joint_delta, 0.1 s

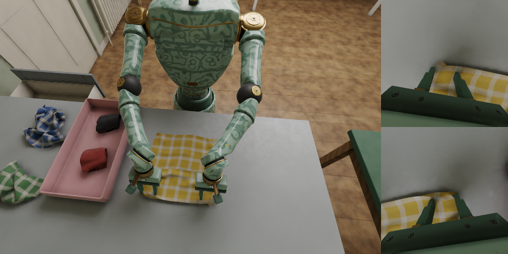R joints 85 2 -63 33 72 -83 53, 742 -115 17, 36 -1 -93, 0 -100 1, 46. L joints 87 5 -72 36 80 -81 55, 739 126 18, 35 0 -94, 1 -100 0, 46. Torso joints 232. Base. Camera 870 77 764, -51 -7 -86, -11 99 -1

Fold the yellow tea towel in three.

R495540509602515433564497 L505542506598511447561497 B500500500
